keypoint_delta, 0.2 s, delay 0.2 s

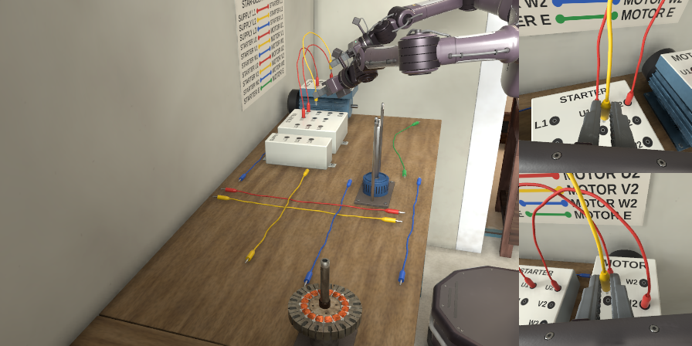R 250 441 1845, -85 52 13, 16 0 99, 11. L 174 497 1651, -64 52 57, 66 -1 75, 11. Base. Camera 667, -2 43 90, 100 5 0

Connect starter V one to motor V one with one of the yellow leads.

R492527498498494516496494495 L499528508488495490503495506 B500500500
